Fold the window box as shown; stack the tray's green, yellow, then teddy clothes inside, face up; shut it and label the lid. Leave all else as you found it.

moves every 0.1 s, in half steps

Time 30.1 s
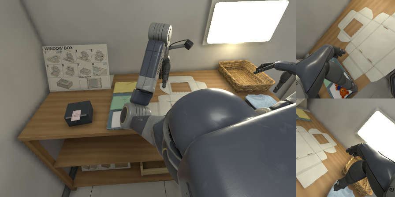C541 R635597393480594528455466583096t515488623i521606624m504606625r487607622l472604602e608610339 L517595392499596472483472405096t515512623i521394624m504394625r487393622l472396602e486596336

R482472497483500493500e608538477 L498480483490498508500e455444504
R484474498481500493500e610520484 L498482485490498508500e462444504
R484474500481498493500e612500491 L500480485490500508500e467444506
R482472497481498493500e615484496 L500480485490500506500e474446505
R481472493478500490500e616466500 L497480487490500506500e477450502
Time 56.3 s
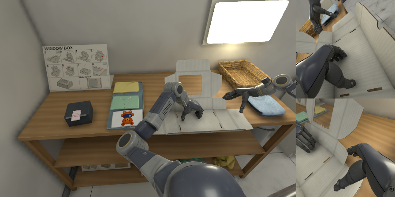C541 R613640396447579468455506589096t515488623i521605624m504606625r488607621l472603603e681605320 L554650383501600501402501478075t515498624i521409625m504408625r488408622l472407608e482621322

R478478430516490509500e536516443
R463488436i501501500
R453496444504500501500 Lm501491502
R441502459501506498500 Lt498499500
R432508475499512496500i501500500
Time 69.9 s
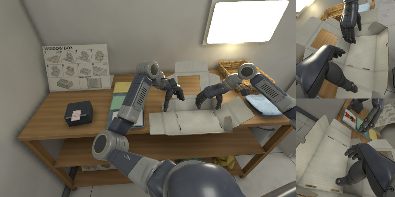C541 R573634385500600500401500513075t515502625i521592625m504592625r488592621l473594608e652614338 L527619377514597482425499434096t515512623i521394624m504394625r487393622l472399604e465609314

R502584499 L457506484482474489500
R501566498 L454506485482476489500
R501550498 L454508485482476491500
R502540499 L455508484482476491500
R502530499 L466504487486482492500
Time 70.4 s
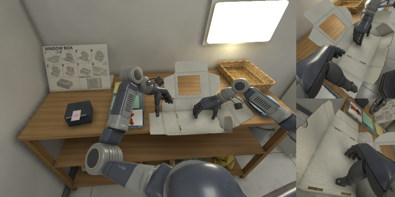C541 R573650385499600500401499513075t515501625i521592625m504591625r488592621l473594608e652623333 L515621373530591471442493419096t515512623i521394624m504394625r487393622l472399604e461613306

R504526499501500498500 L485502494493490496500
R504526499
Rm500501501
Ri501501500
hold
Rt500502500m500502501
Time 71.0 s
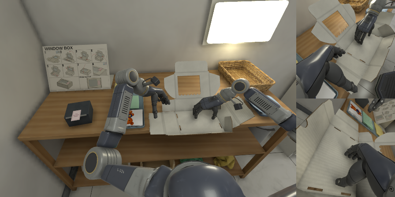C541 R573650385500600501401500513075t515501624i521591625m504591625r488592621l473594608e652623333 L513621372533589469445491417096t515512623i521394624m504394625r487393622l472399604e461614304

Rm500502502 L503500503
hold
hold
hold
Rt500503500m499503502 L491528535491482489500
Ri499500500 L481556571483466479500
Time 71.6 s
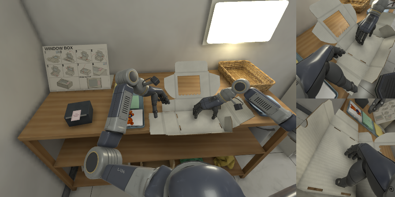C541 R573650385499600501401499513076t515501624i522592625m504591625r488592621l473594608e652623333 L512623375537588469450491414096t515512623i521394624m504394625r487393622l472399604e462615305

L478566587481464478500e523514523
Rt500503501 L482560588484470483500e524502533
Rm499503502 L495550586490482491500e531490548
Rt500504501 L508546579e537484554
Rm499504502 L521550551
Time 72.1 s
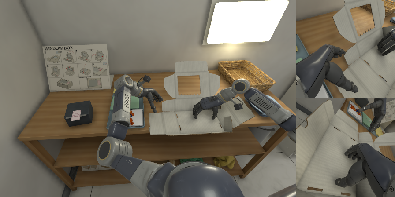C541 R573650385499600501401499513076t515501624i521592625m504591625r488592621l473594608e652623333 L510638398555578468467485407096t515512623i521394624m504394625r487393622l472399604e470615315

L529550514504500501500
L521520475509504498500
L510482447514508495500
Rt499504501m499504502 L514468433516508494500
L527474431516508494500e485540442
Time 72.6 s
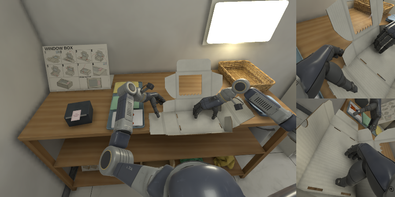C541 R573650385499600501401499513075t515501624i521592625m504591625r488592621l473594608e652623333 L515640391555579473463495407096t515512623i520393624m504394625r487393622l472399604e469624308

Rm499505501 L540486436512506495500e491536450
Rm499505501 L550494445503502497500
Rt500505500 L562500463500496500500i502501500
Rm499505501 L572506480499488504500
L575510498501478513500i502501501
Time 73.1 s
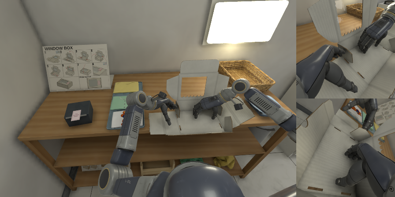C541 R573650385499600501401499513075t515502624i521592625m504592625r488592621l473594608e652623333 L529639378557580479466500406096t515512623i521395624m504394625r487393622l472399604e469632298

L574510512504470522500
L568508523506464533500
L563508527505462541500
Rm499505502 L556510530504460547500
L547510532504462547500e547440596
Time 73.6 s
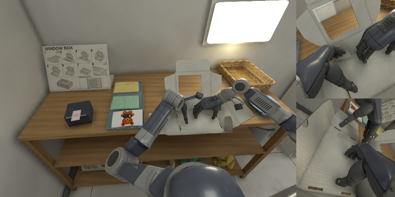C541 R573650385499600501401499513075t515502624i521592625m504592625r488592621l473594608e652623333 L546642384532595498498498400096t515512623i522395624m504394625r487393622l472399604e475626312

L529506522502476530500i500499499
L509494506i499499499
L492462492499502496500i499498499
L482430483500510485500i499501500
L469420477500522471500i500503501
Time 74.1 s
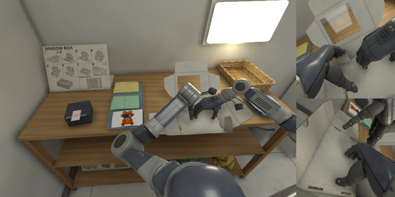C541 R573650385499600501401499513075t515502624i521592625m504592625r488592621l473594608e652623333 L548634385524597501506500400096t515512623i521395624m504394625r487393622l472399604e477619320

L458430472498532460500i500500501
Rt499503501 L451452458500536461500e457532428
Rm498504501 L448474438500534469500i500498500
L448490424501532475500
L448498417502530478500
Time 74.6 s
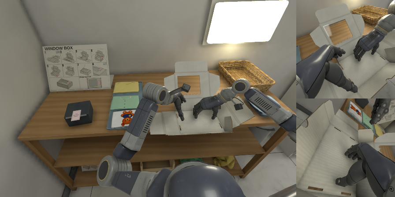C541 R573650385499600501401499513075t515502625i521592625m504591625r488592621l473594608e652623333 L536622371551586490475503403096t515512623i521394624m504394625r487393622l472399604e468628301

Rm499505501 L448502415501530480500
L451506414503530482500
Rt500501500i500499500m500503501 L457522414506526485500
Rt500505500i500497500m500499500 L465538414511520489500e539560411
Rt500509500i500495500m500498500 L472546414513518491500e556560409
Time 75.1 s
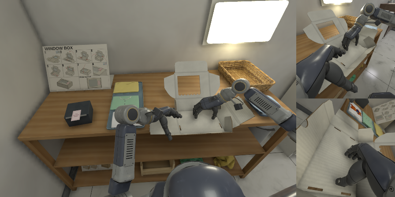C541 R573650385500600501401499513075t515501625i521591625m504591625r488592621l473594608e652623333 L524626347560578482455515412096t515512623i521395625m504394625r487393622l472399604e473643278

Rt500509500 L472548412515518492500e572558418
Rt500507501i500497501m500499501 L474550412515516492500e588552429
Rt500506501i500498501 L476552419515516492500
Rt500505501i500499501m500500501 L485570450508512494500
Rt500504500i500499500 L494586486
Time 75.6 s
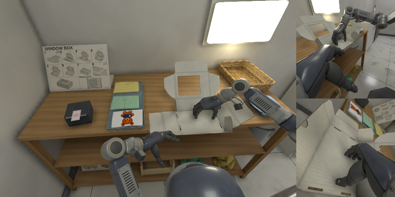C541 R573650385499600501401499513075t515501624i521591626m504591625r488592621l473594608e651623333 L518640326565575486446532422096t515512623i521395625m504394625r487393622l472398604e497657261

L499578518
Rt500505500i500498500 L497552541499502502500
Ri500499500 L489512549
Rt500504501 L482478551498500501500
Rt500503501 L489464555495500505500e411466530
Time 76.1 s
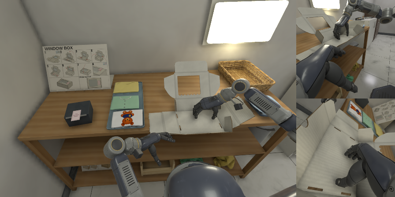C541 R573650385499600501401499513075t515501624i521591625m504591625r488592621l473594608e652623333 L515649336564575484445531422096t515512623i521395625m504394625r487393622l472398604e493655264

L503464557492502508500
Rt500502500 L520468557487500509500
Ri500501500 L530470558485498510500
L538474552482498514500m501498500
L546478544479498515500
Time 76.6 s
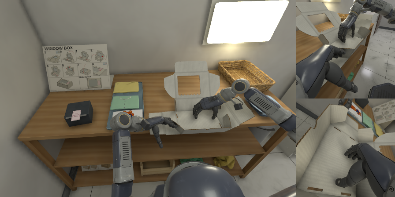C541 R573650385499600501401499513075t515501624i521591625m504591625r488592621l473594608e652623333 L520640350557578473442515420096t515512623i521395625m504395625r487393622l472398604e475644279

L556488530480498513500
Rm500501501 L562496517484498512500i500497499
L563506496492500508500m499501500e501494519
L560516479497500503500i501497499
L551522464501500502500i501498499
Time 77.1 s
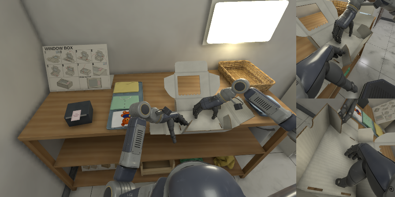C541 R573650385499600501401499513075t515501624i521591625m504591625r488592621l473594608e652623333 L535640352550579464442500419096t515512623i521394624m504393625r487393622l472398603e473641288

L542522460503500503500
L524514473
L508498492
L497458510l500498499
L493420519498500499500i501496498
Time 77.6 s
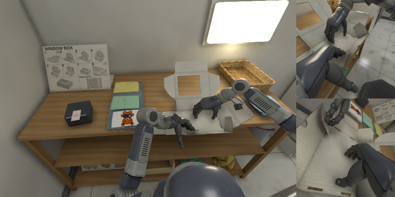C541 R573650385499600501401499513075t515501624i521591625m504591625r488592621l473594608e652623333 L540639348549580466442500418096t515512623i521396625m504394625r487393622l472397603e475643286

L487410524497496495500e462448554
L483422524495490488500i500497499e472460534
L481452526490476477500
L483484524484462467500i500498499
L484498522483456462500i500499500
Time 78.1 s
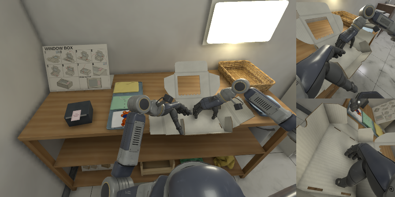C541 R573650385499600501401499513075t515501624i521591625m504591625r488592621l473594608e652623333 L537623354566568470457502410096t515512623i521395624m504394625r487393622l472396602e472639290

L484500521484454460500
L485500519484454460500
L487502519483454462500
L488500520483454462500
L488500520483456462500
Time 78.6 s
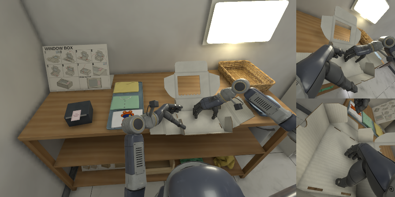C541 R573650385499600501401499513075t515501624i521591625m504591625r488592621l473594608e652623333 L533621360594535498499495400096t515512623i521394624m504394625r487393622l472396602e487653275

L488500520483456462500
L491500518483454464500
L493500519483454464500
L493498517487458465500
L497500512491474479500
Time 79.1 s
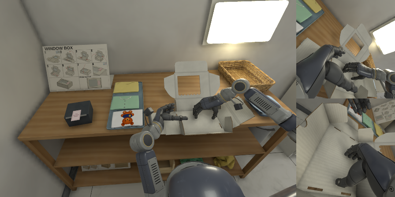C541 R573650385499600501401499513075t515501624i521591625m504591625r488592621l473594608e652623333 L531620367594504535535474410096t515512623i521394624m504394625r487393622l472396602e511660266

L499500504496492493500
hold
hold
L502502501
hold
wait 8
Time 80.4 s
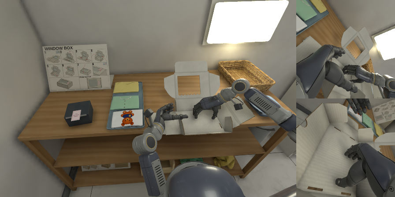C541 R573650385499600501401499513075t515501624i521591625m504591625r488592621l473594608e652623333 L530620367592502538537472412096t515512623i521394624m504394625r487393622l472396602e513660266

Lt500506498i501492497m501487497r498487495l500508504
Li502494498l497511506
Li502495498m501487496r497487495l497512505
Li502495497m500487494r498488493l497512504
Lm500487494r498488493l498512503
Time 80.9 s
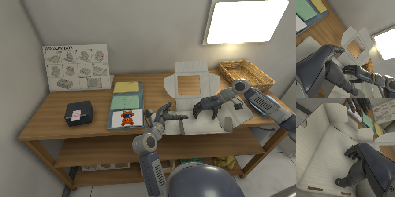C541 R573650385499600501401499513075t515501624i521591625m504591625r488592621l473594608e652623333 L530620367592502538537472412096t515518621i524387621m504374619r484374614l468412609e513660266

Li501495497m500487493r499488492l499512503
Li500495498m500488493r499489491l499512502
Li500495497m500490494r499490491l500512501
Li500495497m500493496r499491491l502512500
Li501495497m500495497r499494494l503511500
